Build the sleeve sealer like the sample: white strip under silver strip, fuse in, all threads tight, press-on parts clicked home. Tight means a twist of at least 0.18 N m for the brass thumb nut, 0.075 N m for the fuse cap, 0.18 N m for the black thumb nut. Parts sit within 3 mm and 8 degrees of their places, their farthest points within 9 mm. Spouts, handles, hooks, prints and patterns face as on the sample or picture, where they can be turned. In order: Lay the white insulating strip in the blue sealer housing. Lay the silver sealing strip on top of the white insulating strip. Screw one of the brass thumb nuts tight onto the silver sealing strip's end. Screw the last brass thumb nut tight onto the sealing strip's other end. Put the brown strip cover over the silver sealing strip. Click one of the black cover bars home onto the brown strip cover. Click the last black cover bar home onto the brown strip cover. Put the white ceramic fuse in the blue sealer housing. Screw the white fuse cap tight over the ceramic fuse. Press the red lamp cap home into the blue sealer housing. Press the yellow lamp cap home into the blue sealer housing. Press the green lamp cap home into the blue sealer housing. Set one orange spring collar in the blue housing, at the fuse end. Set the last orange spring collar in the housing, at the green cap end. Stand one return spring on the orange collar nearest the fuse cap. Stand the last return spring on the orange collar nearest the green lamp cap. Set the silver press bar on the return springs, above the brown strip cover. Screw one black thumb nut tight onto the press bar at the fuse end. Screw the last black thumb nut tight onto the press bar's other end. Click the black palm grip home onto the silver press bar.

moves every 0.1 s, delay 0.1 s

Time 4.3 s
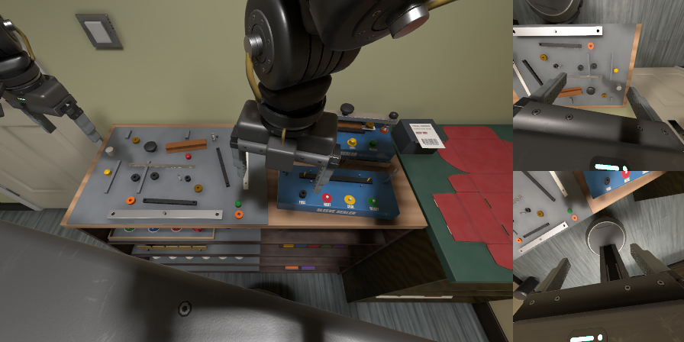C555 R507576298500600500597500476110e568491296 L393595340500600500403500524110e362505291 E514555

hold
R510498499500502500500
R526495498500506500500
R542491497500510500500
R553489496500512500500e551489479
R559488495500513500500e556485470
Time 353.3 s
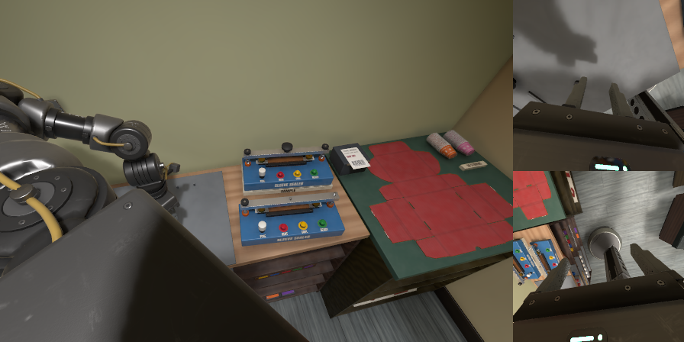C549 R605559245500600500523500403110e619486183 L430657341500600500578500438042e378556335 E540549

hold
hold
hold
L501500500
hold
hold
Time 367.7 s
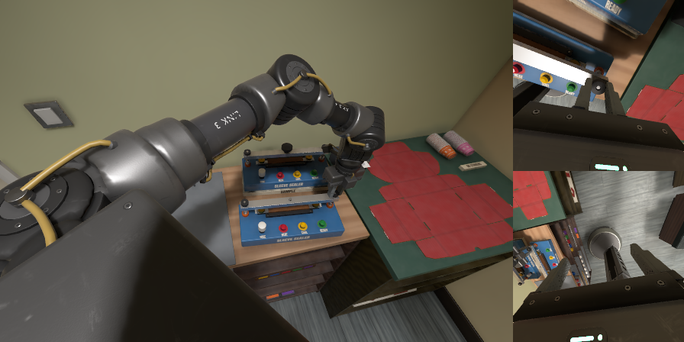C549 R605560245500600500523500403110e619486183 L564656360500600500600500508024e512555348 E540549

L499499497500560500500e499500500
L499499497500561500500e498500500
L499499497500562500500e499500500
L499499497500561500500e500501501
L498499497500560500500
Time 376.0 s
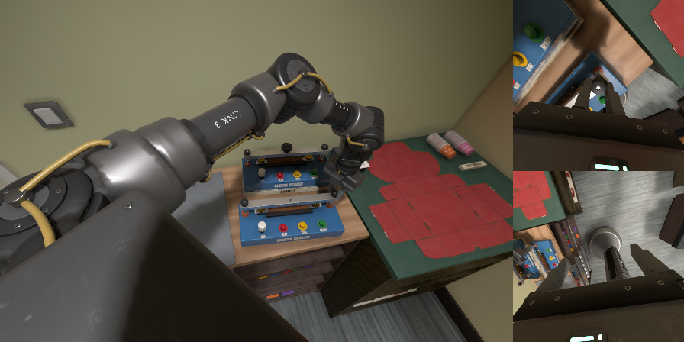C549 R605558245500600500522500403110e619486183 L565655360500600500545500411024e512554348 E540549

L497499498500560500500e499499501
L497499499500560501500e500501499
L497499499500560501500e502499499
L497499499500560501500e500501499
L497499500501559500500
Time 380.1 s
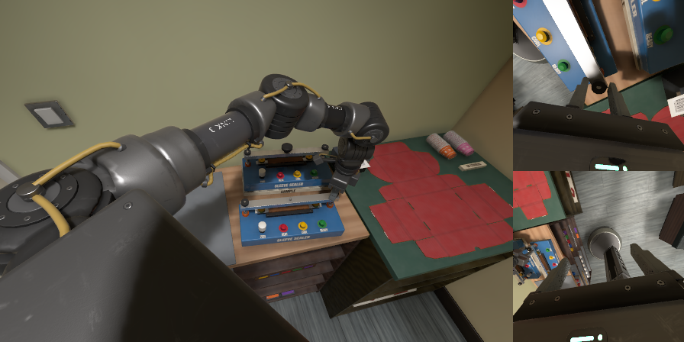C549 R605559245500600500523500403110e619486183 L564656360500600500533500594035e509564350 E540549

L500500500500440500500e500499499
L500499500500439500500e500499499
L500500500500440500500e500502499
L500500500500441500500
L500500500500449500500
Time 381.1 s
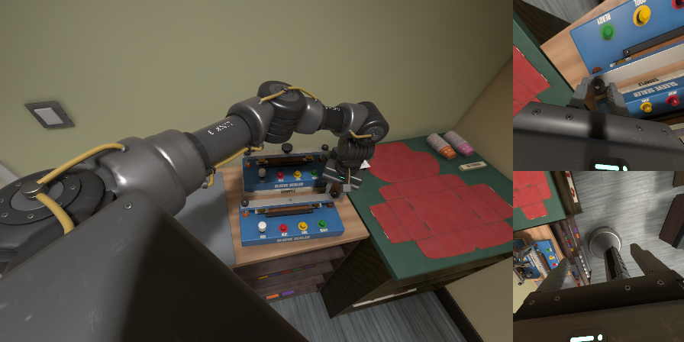C549 R605560245500600500523500403110e620486183 L564657360500600500412500548035e509567349 E540549

hold
hold
hold
hold
hold
L499500501500523500497
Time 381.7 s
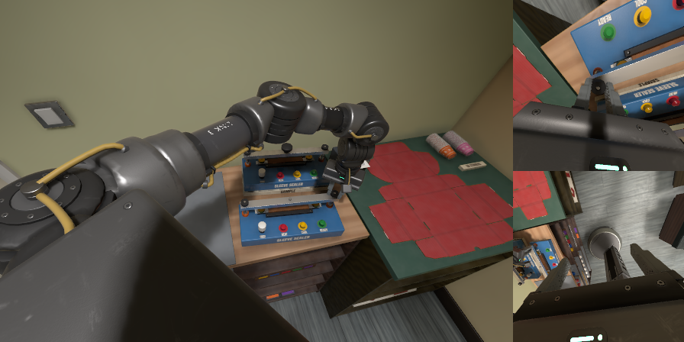C549 R605560245500600500523500403110e619486184 L564657360500600500412500548025e509568349 E540549

L499500501500546500500e501488501
L499500501500559500500
L499500501500561500500
L499500500500561500500
L500500500500560500500
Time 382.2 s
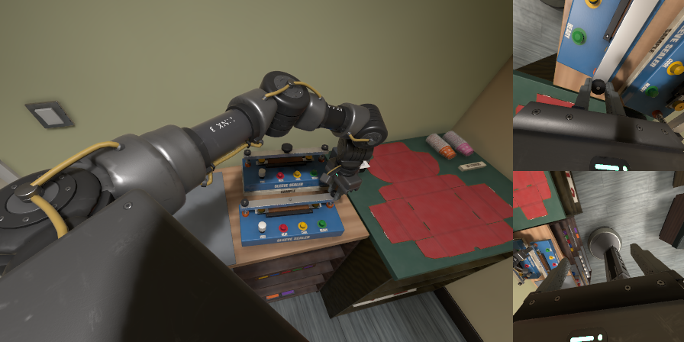C549 R605560245500600500523500403110e619486184 L564657360500600500486500599024e509562350 E540549

L500499500500560500500e506483498
L500499499500561500500
L499499499501561500500
L499499499501560500500e502492499
L499499499500560501500e502499498
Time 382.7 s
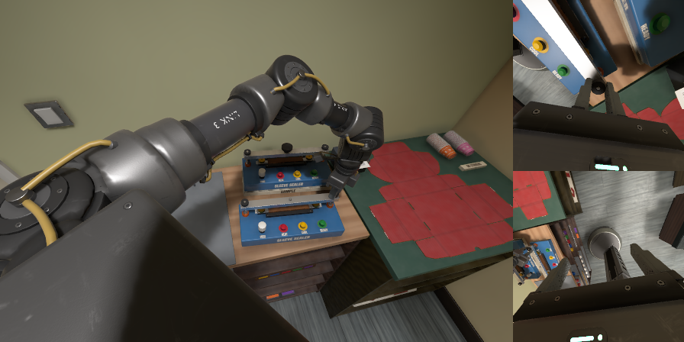C549 R605560245500600500523500403110e619486183 L564657360501600500578500562024e511556348 E540549

L499499498500560501500e501501498
L499499498500560500500e500501500
L498499498500560500500e500499501
L498499498500560500500e501499501
L498499498500561500500e501500501
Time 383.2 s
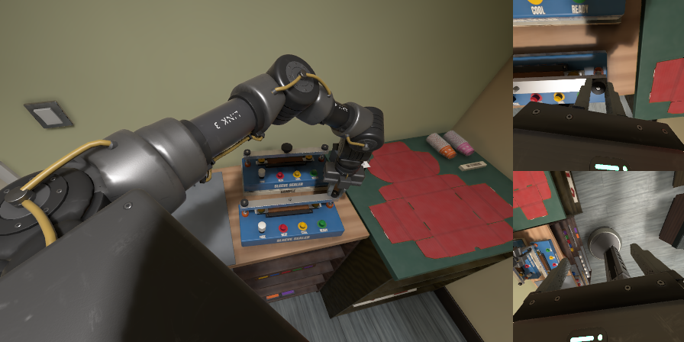C549 R605560245500600500523500403110e619486183 L564657360500600500593500463024e511555348 E540549

L498499498500560500500e500499500
L497499498500560500500e500499501
L497499498501560501500e500499499
L497499499501560501500e499502500
L497499499500559501500
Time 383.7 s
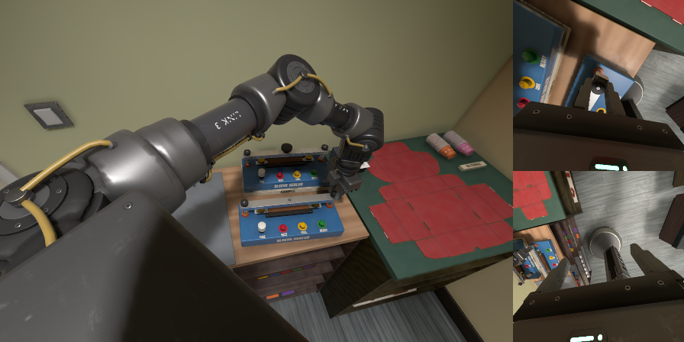C549 R605560245500600500523500403110e619486183 L564657360500600500514500401024e511555348 E540549

L497499499500559501500e500500500
Re501499500 L497499500500561501500e499500501
L497499500500560501500e499501500
Re502497501 L497499500500559500500
L497499500500556500500e500497500
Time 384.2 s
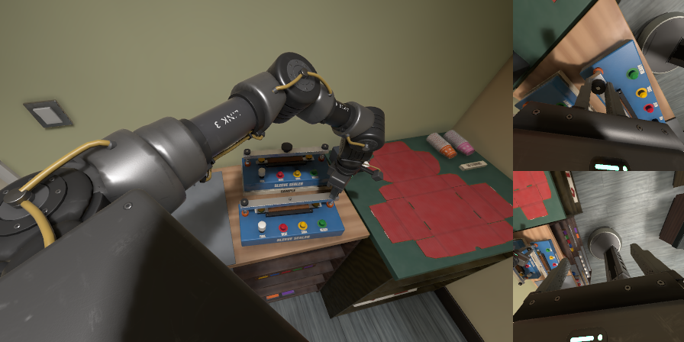C549 R605559245500600500523500403110e619486183 L565656360501600500422500437024e512553348 E540549

L497499501500537501500
hold
hold
hold
L499500500500500500500
hold
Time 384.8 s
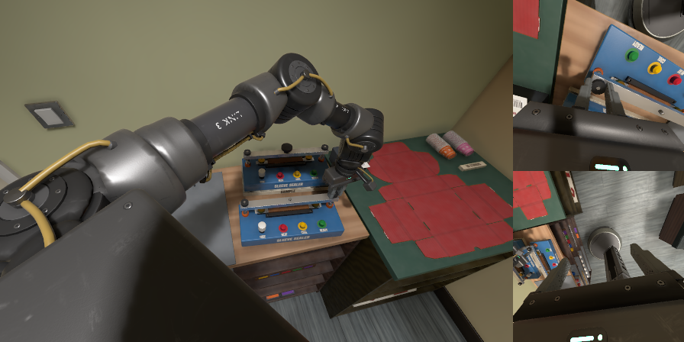C549 R605560245500600500523500403110e619486184 L564657360500600499406500467024e512555348 E540549

hold
hold
L500500500500500500500
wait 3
L500500500500500500511
hold
hold
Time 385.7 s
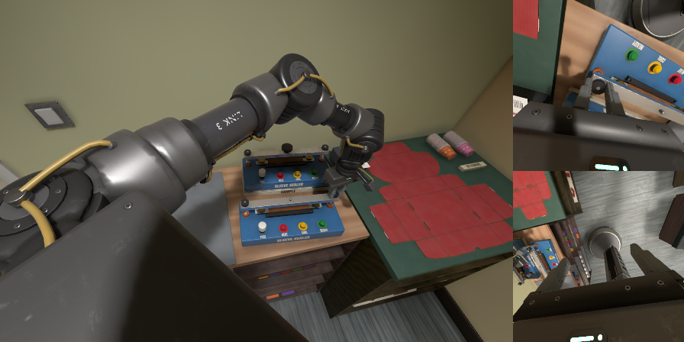C549 R605560245500600500523500403110e620486183 L565657360500600499405500467024e513555348 E540549

hold
L500500500500499500500
L499499500501484500500
L498499501501461500500
L498499501500445500500
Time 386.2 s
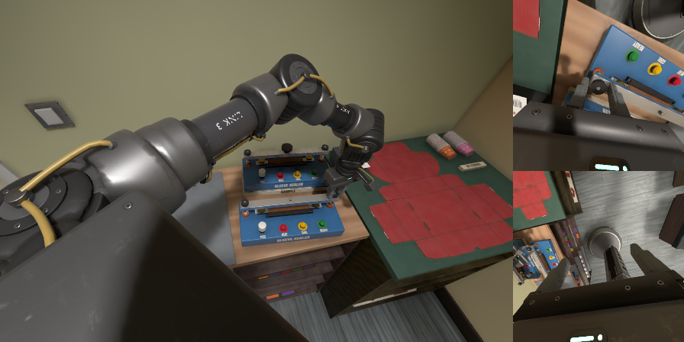C549 R605560245500600500523500403110e620486184 L565657360500600500411500454035e512556348 E540549

L498500500500440500500
L499499500500440500500
L499500500500440500500
L500500500500440500500
L500500500500440500500
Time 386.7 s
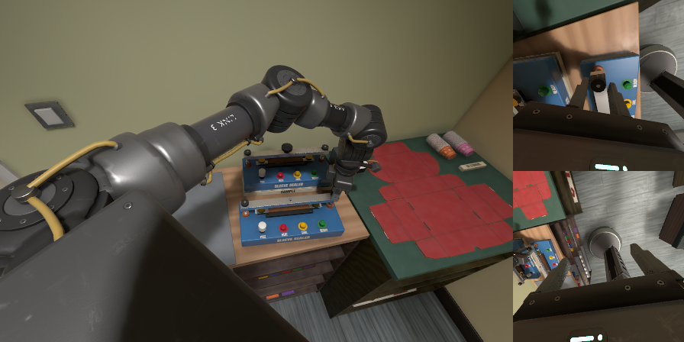C549 R605560245500600500523500403110e620486183 L564657360500600500494500400035e509563350 E540549

L500500500500440500500e499507500
L500500500500440500500e500502499
L500500500500441500500e500500499
L500499500500440500500e500500500
L500501500500441500500e499501500
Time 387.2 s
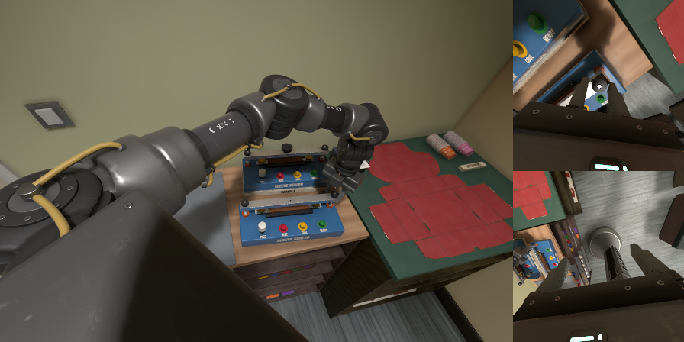C549 R605560245500600500523500403110e620487183 L564657360500600500583500444035e509565349 E540549

L500500500500440500500e499501500
L500499500500439500500e499500499
L500500500500440500500e500499499
L500500500500440500500e500499500
L500500499500440500500e500500500
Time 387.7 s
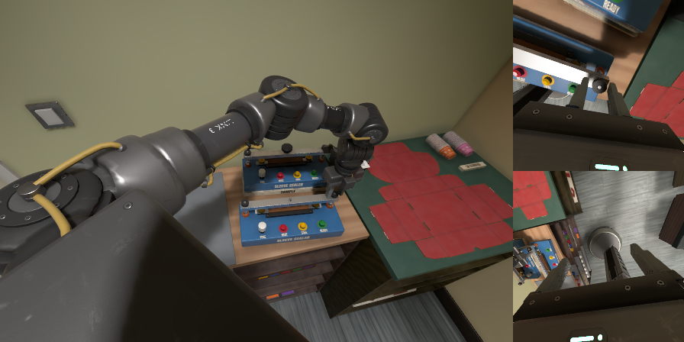C549 R605560245500600500523500403110e620487183 L564657360500600500590500544035e509565349 E540549

L500499500500440500500e499500500
L500500500500439500500e500499499
L499501500500440500500
L500500500500440500500e499501499
L499500500500440500500e500499501
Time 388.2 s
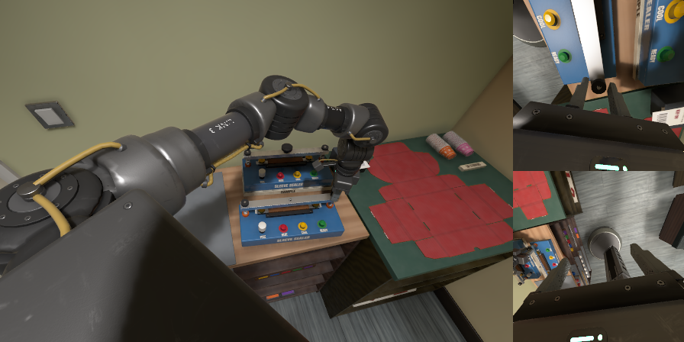C549 R605560245500600500523500403110e620487184 L564657360500600500508500600035e509566349 E540549

L500499500500440500500e500497500
L500500500500440500500e499501500
L500499500500440499500
L500501500500454500500
L499501500500477500500
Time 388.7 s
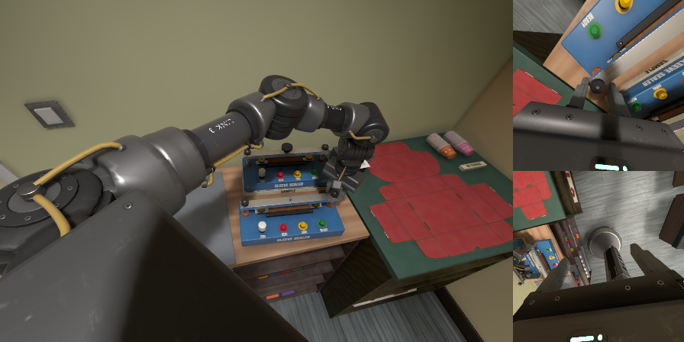C549 R605559245500600500523500403110e619486183 L564656360500600500418500557035e508566350 E540549

L500501500
hold
L500500500500501500486
hold
hold
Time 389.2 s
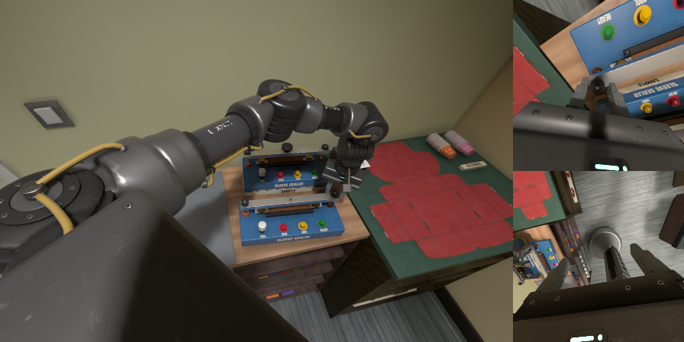C549 R605559245500600500523500403110e619486183 L564657360500600500412500548035e508567350 E540549

hold
hold
hold
L499500501500523500496
L499500501500546500500e502489500
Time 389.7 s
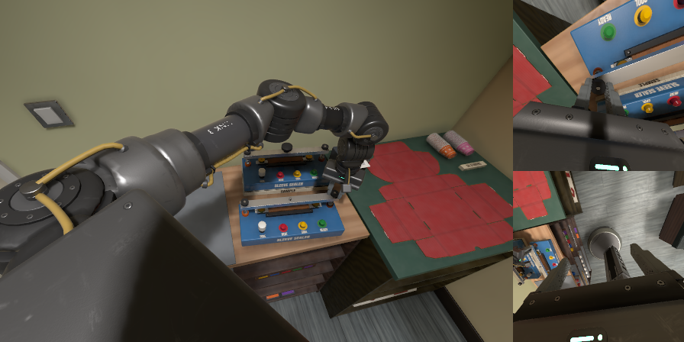C549 R605559245500600500523500403110e619486183 L564657360500600500417500556025e508567350 E540549

L499500501500559500500
L499500501500560500500
L499500501500561500500
L499500500501560500500e505485500
L499500500501560500500
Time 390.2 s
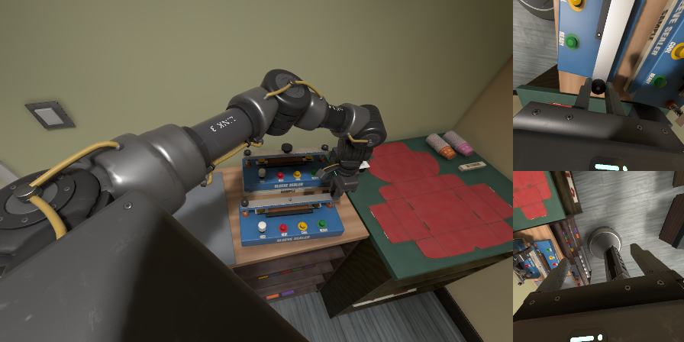C549 R605560245500600500523500403110e620486184 L564657360501600500506500600024e510561350 E540549

L499499500501561500500
L499499500501560501500
L499499499501560500500e504491499
L499499499500561500500e501496499
L499499499500560500500e500499500
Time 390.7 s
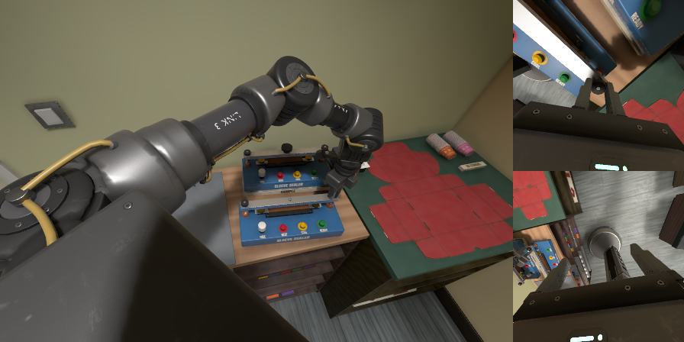C549 R605560245500600500523500403110e619486183 L564657360500600500590500545024e511556348 E540549

L498499499500560500500e500500501
L498499499500561500500e500500501
L498499499500561500500e499501501
L498499499500558500500
L497499499500548500500e499500501
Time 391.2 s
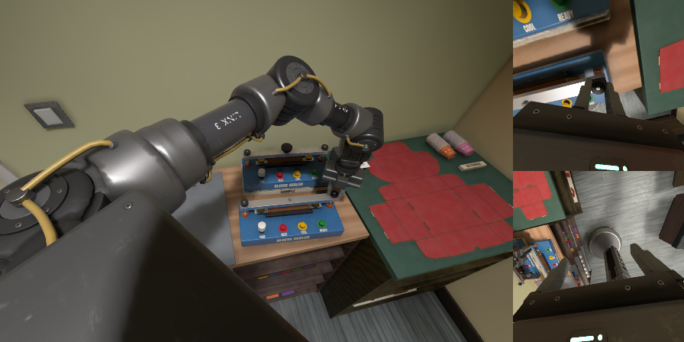C549 R605560245500600500523500403110e619486183 L564657360500600500584500446024e512555348 E540549

L497499499500536500500
L499499500500495500500e501500500
L499499500500484500500e501498499
hold
hold
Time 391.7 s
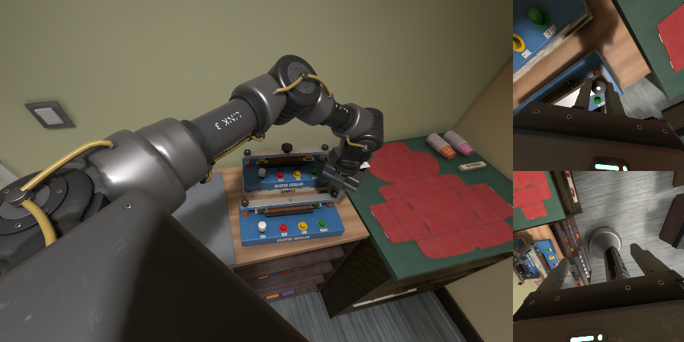C549 R605560245500600500523500403110e619486184 L565657360501600500576499435024e512555348 E540549

hold
L499499500500503500492
L499499500500509500500e498503501
L499499500500513500500
L499499500500513500500
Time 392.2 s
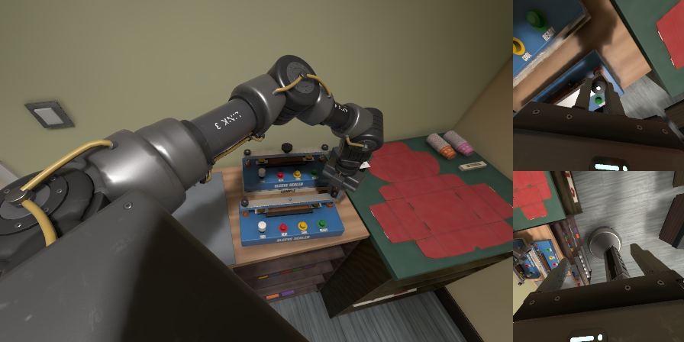C549 R605560245500600500523500403110e619486183 L565657360501600500569499428024e511556348 E540549

L499499500500509500500
hold
hold
L499499500500502500510
L499499500500502500509
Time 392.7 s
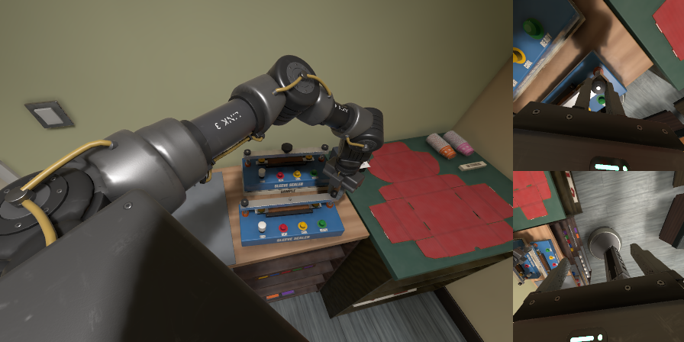C549 R605560245500600500523500403110e619486183 L564657360501600500565499424028e512556348 E540549

hold
L500500500
L500498500500500500500
L496488500500498500500
L488477499500497500500
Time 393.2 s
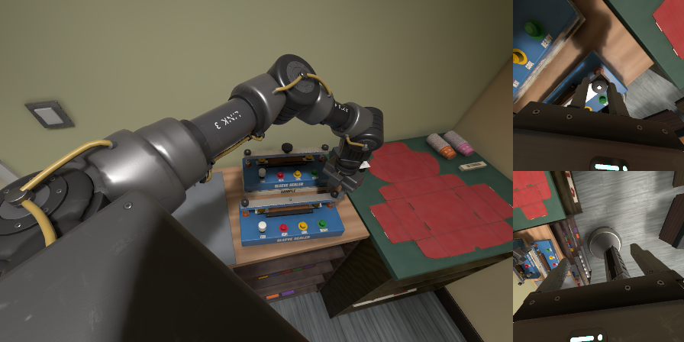C549 R605560245500600500523500403110e619486183 L564655360501600500565499424033e511554349 E540549

L470479499500497500500
L452489499500499500526
L442496499
L441499499
L442500499
